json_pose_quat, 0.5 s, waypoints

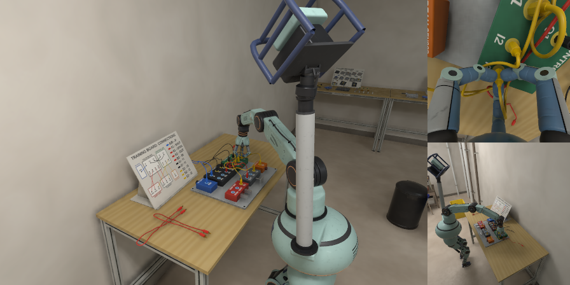R 487 -474 883, 1 0 -100, 100 -7 1, 8, tips 0 -11 131, 11 5 132, -11 6 132. Base. Camera -208 976 1661, 49 -78 -39, -85 -53 0
{"arm": {"position": [0.487, -0.474, 0.883], "rotation": [0.002, 0.732, 0.681, 0.004], "gripper": 0.008, "thumb": [0.000, -0.011, 0.131], "index": [0.011, 0.005, 0.132], "middle": [-0.011, 0.006, 0.132]}, "base": [0.000, 0.000, 0.000]}

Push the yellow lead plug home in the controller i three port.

{"arm": {"position": [0.487, -0.474, 0.878], "rotation": [-0.001, 0.732, 0.681, 0.003], "gripper": 0.000, "thumb": [0.000, 0.000, 0.124], "index": [-0.006, -0.004, 0.119], "middle": [0.005, -0.003, 0.120]}}
